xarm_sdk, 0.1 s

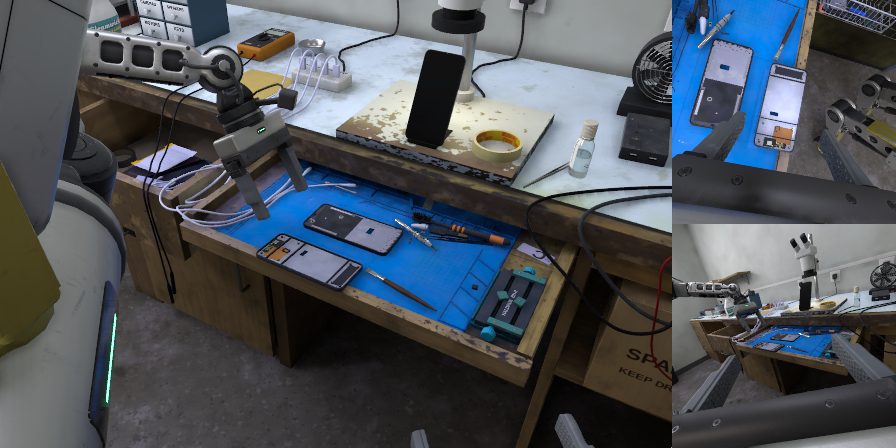R 380 -55 196, 12 99 1, 99 -12 0, 110. L 282 447 113, 31 -40 -86, -71 -70 7, 90. Camera 205 -268 604, 18 78 -61, 97 -23 -1
right.set_servo_cartesian([380.5, -55.1, 196.2, 26.6, -89.7, -123.6])
right.set_gripper_position(850)
left.set_servo_cartesian([282.3, 447.0, 113.1, 175.6, -30.1, -43.1])
left.set_gripper_position(693)

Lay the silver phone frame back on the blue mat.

right.set_servo_cartesian([380.5, -55.0, 196.2, 26.6, -89.7, -123.7])
left.set_servo_cartesian([280.7, 450.2, 119.7, 175.4, -30.1, -43.1])
